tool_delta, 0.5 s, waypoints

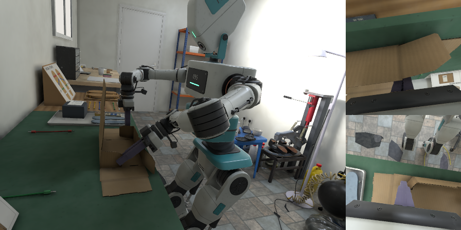R -187 378 958, 6 100 3, 34 0 -94, 0. L -150 391 668, -72 64 -26, 35 0 -94, 2. Base. Camera 422, 3 27 96, 99 -12 0

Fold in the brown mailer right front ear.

R510576502500498497501 L511500507500505501501 B500500500
